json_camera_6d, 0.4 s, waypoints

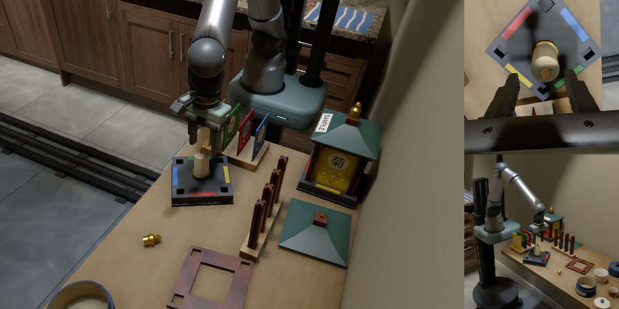R -68 -25 858, -8 76 65, -85 -39 35, 52. Camera 686, 8 -75 -65
{"arm": {"position": [-0.068, -0.025, 0.858], "rotation": [-0.518, 0.527, -0.673, -0.852, -0.390, 0.351], "gripper": 0.052}}

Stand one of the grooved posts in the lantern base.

{"arm": {"position": [0.003, -0.043, 0.811], "rotation": [-0.471, 0.547, -0.692, -0.879, -0.360, 0.314], "gripper": 0.043}}
